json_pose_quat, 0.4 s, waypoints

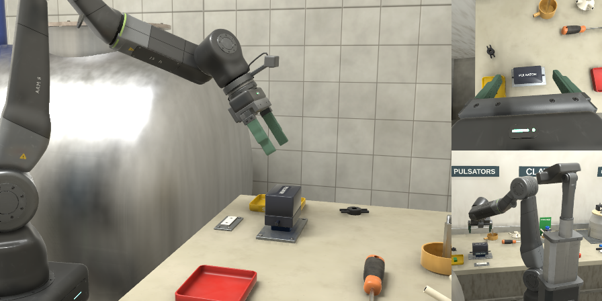R 567 181 185, 55 -7 -83, -13 -99 0, 110. Camera 661 -903 367, -18 97 -18, 98 18 0
{"arm": {"position": [0.567, 0.181, 0.185], "rotation": [0.020, 0.955, -0.064, 0.289], "gripper": 0.110}}

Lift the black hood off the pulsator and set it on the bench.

{"arm": {"position": [0.592, 0.179, 0.095]}}
